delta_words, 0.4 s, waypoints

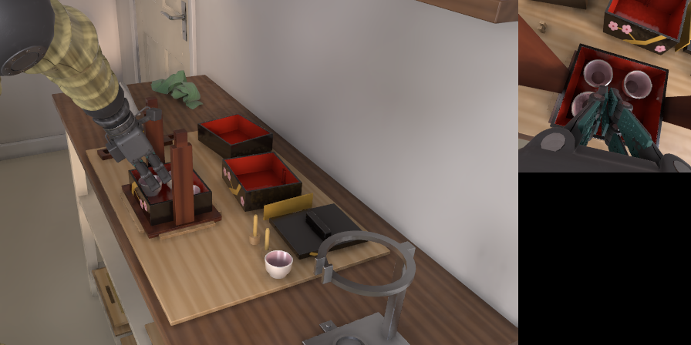R -199 581 999, 38 90 23, 46 4 -89, 4. Base. Camera 1517, 2 49 87, 100 -4 0

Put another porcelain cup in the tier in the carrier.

R right 0 open 15
